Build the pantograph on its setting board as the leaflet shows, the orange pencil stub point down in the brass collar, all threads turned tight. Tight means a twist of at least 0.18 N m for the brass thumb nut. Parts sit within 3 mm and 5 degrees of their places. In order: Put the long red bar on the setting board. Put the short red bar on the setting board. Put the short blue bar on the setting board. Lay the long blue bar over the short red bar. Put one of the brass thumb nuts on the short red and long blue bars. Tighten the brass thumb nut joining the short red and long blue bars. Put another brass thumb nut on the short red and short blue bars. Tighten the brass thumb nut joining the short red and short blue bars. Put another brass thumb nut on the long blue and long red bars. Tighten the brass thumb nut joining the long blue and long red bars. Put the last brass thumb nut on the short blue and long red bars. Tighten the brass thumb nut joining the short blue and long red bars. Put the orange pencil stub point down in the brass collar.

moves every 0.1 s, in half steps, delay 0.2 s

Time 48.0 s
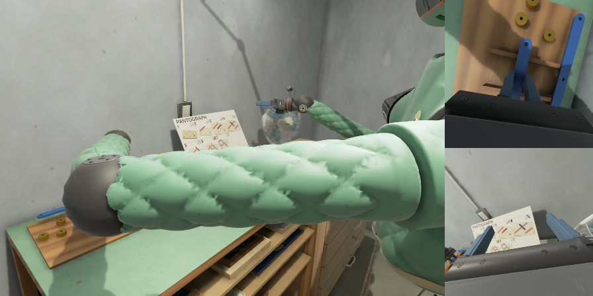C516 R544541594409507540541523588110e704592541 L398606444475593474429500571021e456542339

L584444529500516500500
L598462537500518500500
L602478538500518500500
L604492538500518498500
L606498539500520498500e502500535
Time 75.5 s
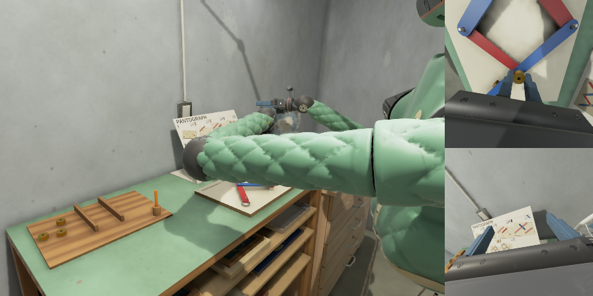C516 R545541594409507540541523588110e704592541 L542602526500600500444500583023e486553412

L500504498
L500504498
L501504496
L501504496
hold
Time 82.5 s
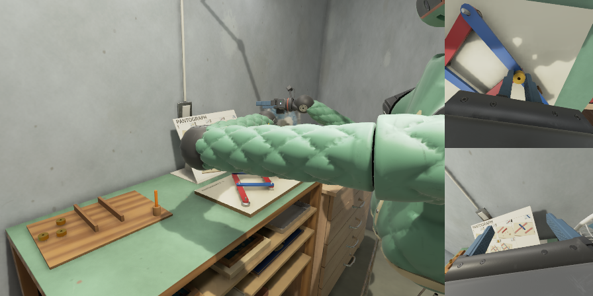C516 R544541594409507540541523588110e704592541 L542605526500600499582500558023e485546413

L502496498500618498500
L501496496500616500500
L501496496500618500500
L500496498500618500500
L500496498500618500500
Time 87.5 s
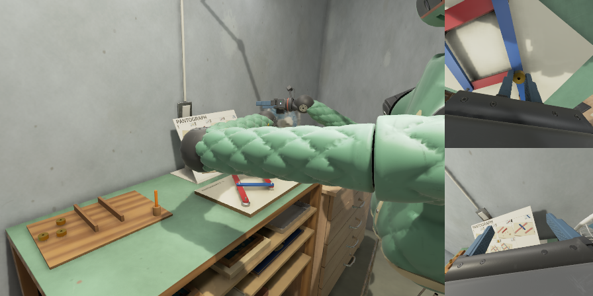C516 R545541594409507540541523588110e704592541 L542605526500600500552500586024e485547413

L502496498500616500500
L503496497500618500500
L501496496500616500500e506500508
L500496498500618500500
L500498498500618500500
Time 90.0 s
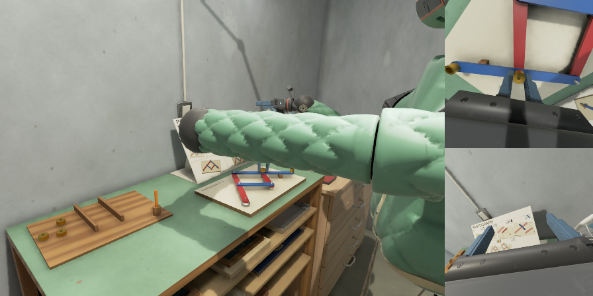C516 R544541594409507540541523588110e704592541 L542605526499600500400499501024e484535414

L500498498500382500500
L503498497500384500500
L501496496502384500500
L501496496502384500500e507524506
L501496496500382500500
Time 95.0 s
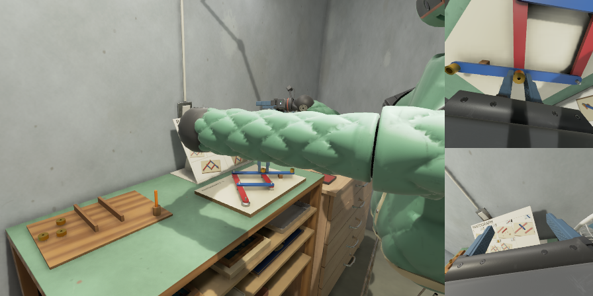C516 R544541594409507540541523588110e704592541 L542606526500600500401500511023e484534414

L501496496500406500500
L503496497500382500500
L502494498500382500500
L503498497500382500500
L501498496500384500500
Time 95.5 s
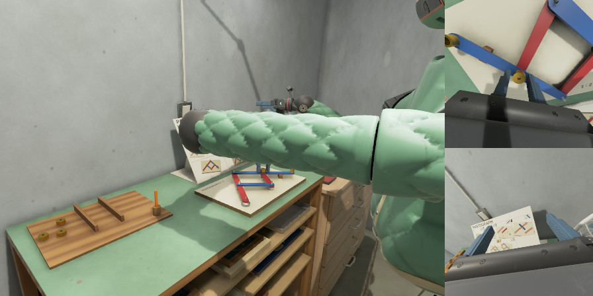C516 R544541594409507540541523588110e704592541 L542605526500600500408500460034e484536414

L500496498500384500500e508520508
L500496498502384500500
L501498496502384500500
L501498496500384500500
L500496498500380500500
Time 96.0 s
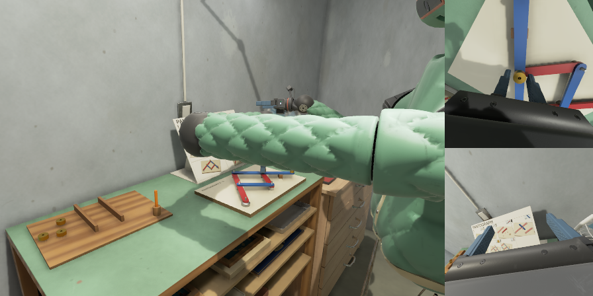C516 R544541594409507540541523588110e704592541 L542605526500600500489500401034e484538414

L502496498500382500500
L502496498502384500500
L501498496500384500500e508522508
L501498496500382500500
L501498496500384500500
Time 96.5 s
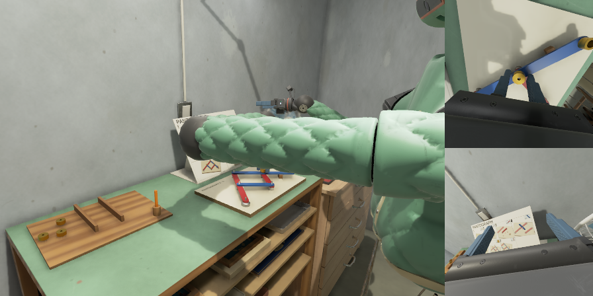C516 R545541594409507540541523588110e704592541 L542605526500600500579500439034e484540413

L500496498500380500500
L500496498500380500500e510524509
L500496498500382502500
L503496497500382502500
L503498497500384500500
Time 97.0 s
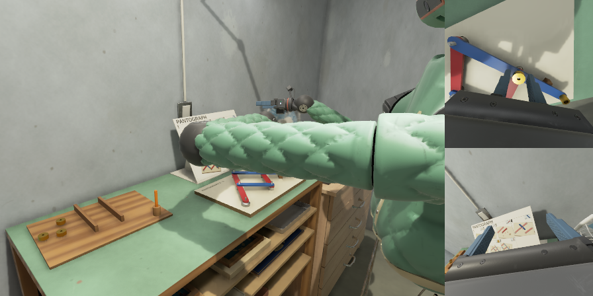C516 R545541594409507540541523588110e704592541 L542605526501600500593500538034e484544413

L501498496500382500500
L500498498500384502500
L500496498500398502466
L503496497500476500500
L501496496500558500500e506502508
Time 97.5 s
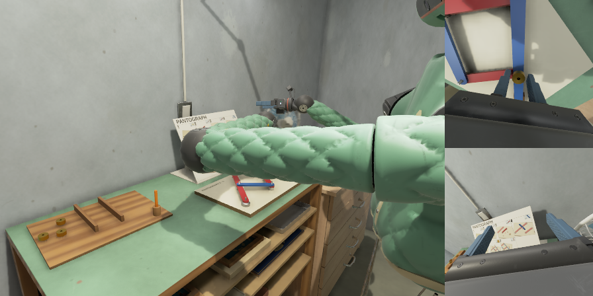C516 R544541594409507540541523588110e704592541 L542605526500600500513500599034e485548413

L500496498500608500500
L500496498500618500500
L502496498500618500500
L503496497500620500500
L501496496500620500500
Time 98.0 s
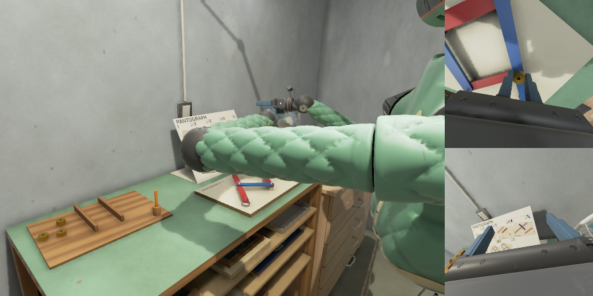C516 R544541594409507540541523588110e704592541 L542605526500600499551501586024e485547413

L501496496500618498500
L501496496500618498500
L500496498500618500500
L500496498500616500500
L500496498500618500500
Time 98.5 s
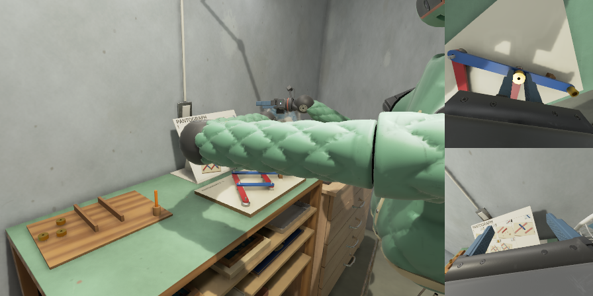C516 R545541594409507540541523588110e704592541 L542605526500600500600500498024e484542413

L501496496500618500500
L501496496500620500500
L503496497500620500500
L500496498500620500500
L500496498500618500500
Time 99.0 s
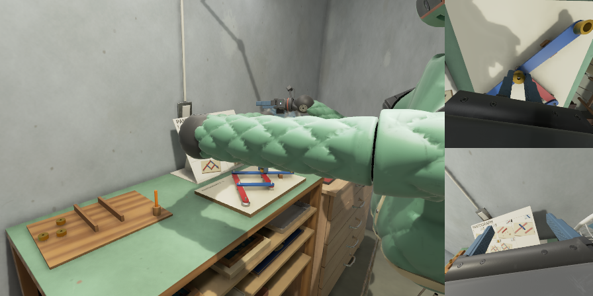C516 R545541594409507540541523588110e704592541 L542606526500600500550500413024e484539413

L500498498500616500500e509506512
L503498497500620500500
L503496497500618500500
L501496496500620500500
L500496498500620500500
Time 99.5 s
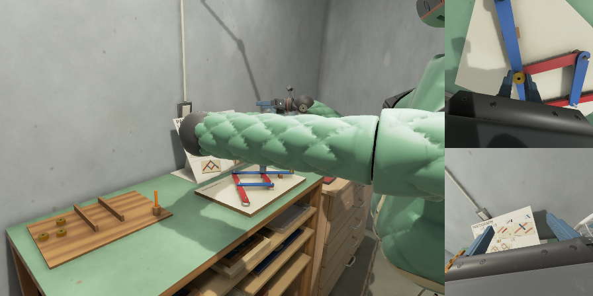C516 R545541594409507540541523588110e704592541 L542606526500600500451500413024e484537414

L500496498500616500500
L500496498500610500500
L501496496500572500500
L501496496500530500500
hold
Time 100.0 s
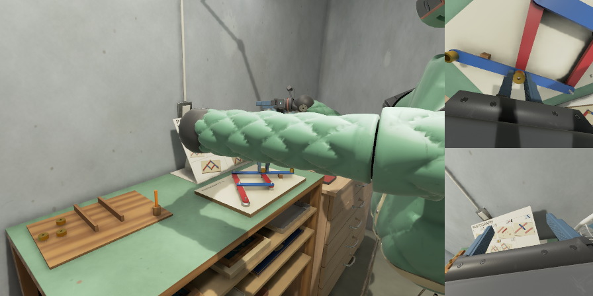C516 R545541594409507540541523588110e704592541 L542606526500600500400500498024e484535414

hold
L502496498500454500511
L502496498500410500500
L502496498500388502500
L501496496500388502500e507518506
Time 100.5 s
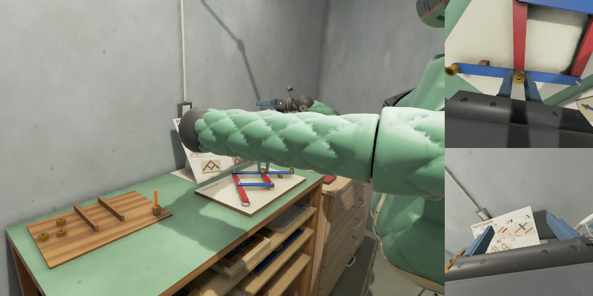C516 R544541594409507540541523588110e704592541 L542606526501600500400501501024e484535414

L501498496500388500500
L501498496500388500500
L500498498500386500500
L500496498500386500500
L500498498500386500500
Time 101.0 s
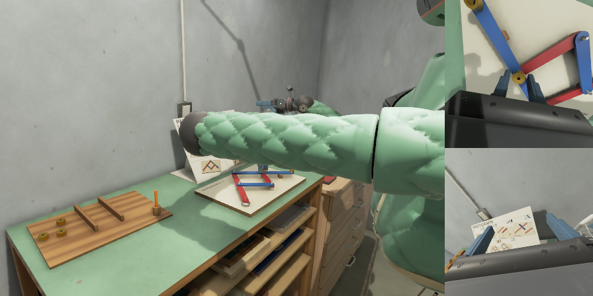C516 R545541594409507540541523588110e704592541 L542606526500600500444500417035e484537414

L503498497500390502500
L503496497500388502500
L503496497502386500500
L500496498502388500500
L500498498500386500500
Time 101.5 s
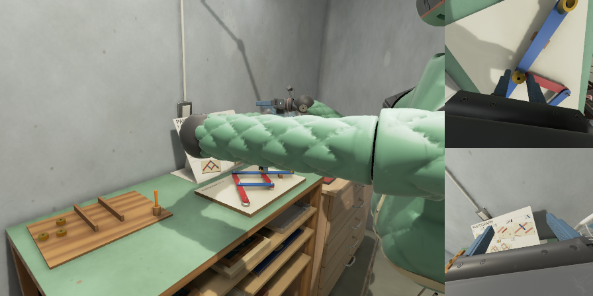C516 R545541594409507540541523588110e704592541 L542606526500600499540499408035e484539414

L500498498500388500500
L501498496500400500466e508522508
L501496496500468500500
L501496496500542500500
L500496498500584500500
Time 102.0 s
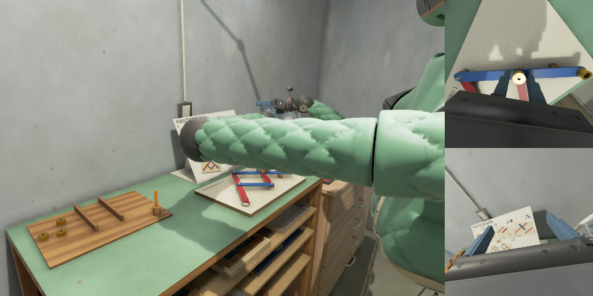C516 R544541594409507540541523588110e704592541 L542606526500600500598500480035e484541413

L502496498500592500500
L502496498500592500500
L501496496500592500500
L501496496500594500500
L501496496500592500500
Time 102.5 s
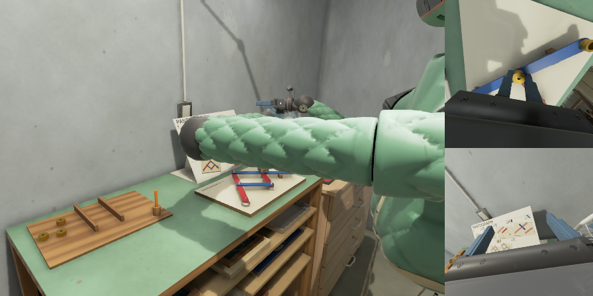C516 R545541594409507540541523588110e704592541 L542606526500600499571499429025e484540414

L500496498500586500500
L500496498500580500500
L500496498500578500500
L501496496500574500500
L501496496500558500500
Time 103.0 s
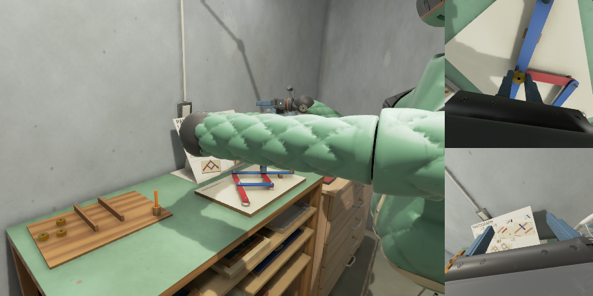C516 R545541594409507540541523588110e704592541 L542606526500600500501500400025e484537414

L501496496500540500500
L501496496500530500500
L501496496500526500500
L503496497500524500500
L503496497500528500500
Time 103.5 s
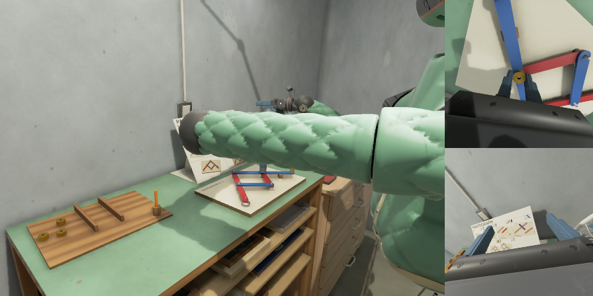C516 R544541594409507540541523588110e704592541 L542606526500600500456500410024e484536414

L500496498500544500500
L500496498500562500500
L501496496500556500500
L501496496500482500500
hold
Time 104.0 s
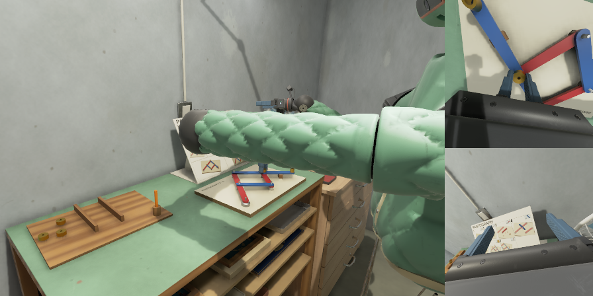C516 R545541594409507540541523588110e704592541 L542606526500600500429500429023e484536414

hold
hold
hold
L501496496500514500500
L501496496500530500500
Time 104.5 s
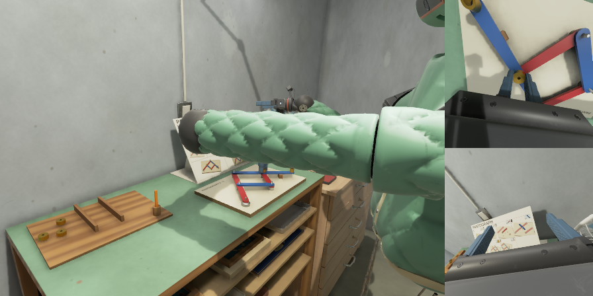C516 R544541594409507540541523588110e704592541 L542606526500600500434500425023e484536414

L500496498500528500500
hold
hold
hold
L501496496500504500517
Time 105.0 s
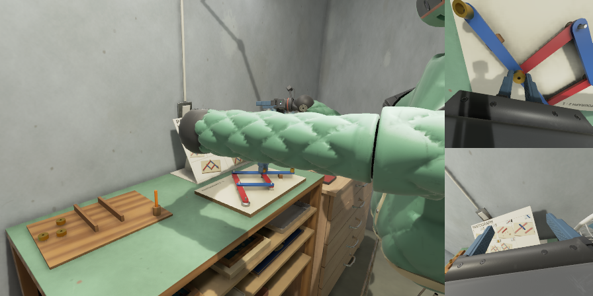C516 R545541594409507540541523588110e704592541 L542606526500600500424501435023e484536414

hold
hold
hold
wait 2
L500474498
L497448495500498502504
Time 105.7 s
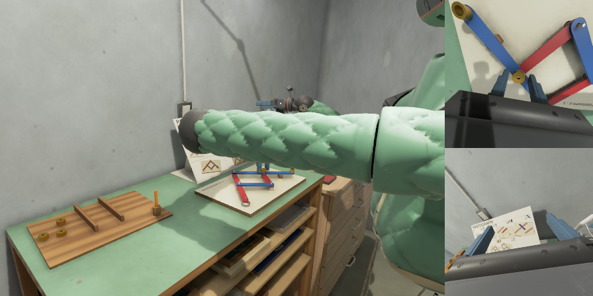C516 R544541594409507540541523588110e704592541 L542606526501600500423501436040e484536414

L479424483500492502500
L460416468500484500500
L435426452500470498500
L419446442500456500500
L406468435500442500500
